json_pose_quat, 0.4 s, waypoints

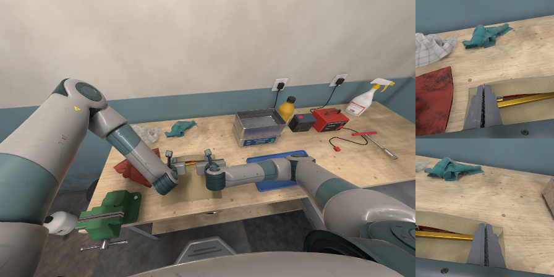R 558 -69 943, 79 1 -62, 0 -100 0, 3. L 561 108 947, 77 1 -64, 1 -100 -1, 3. Base. Head -8 48. Camera 134 -12 1576, 66 -9 -75, -14 -99 0
{"right": {"position": [0.558, -0.069, 0.943], "rotation": [0.003, -0.899, -0.001, -0.438], "gripper": 0.003}, "left": {"position": [0.561, 0.108, 0.947], "rotation": [0.005, -0.906, -0.005, -0.424], "gripper": 0.003}, "base": [0.000, 0.000, 0.000], "head": [-0.140, 0.839]}

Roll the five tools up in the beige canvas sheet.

{"right": {"position": [0.546, -0.069, 0.938], "rotation": [0.002, -0.910, -0.001, -0.415], "gripper": 0.005}, "left": {"position": [0.548, 0.108, 0.942], "rotation": [0.006, -0.920, -0.005, -0.393], "gripper": 0.004}}
